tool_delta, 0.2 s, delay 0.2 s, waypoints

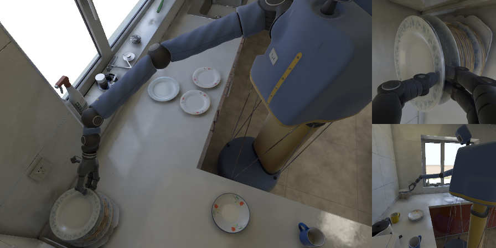R -489 1056 272, -22 70 -68, 22 71 67, 3, tips 0 -4 172, 15 21 178, -15 21 179. Base. Camera 1253, -2 86 51, 100 2 0

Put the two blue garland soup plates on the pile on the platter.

R500503505486501501497t500517492i500477490m500474489 B500500500
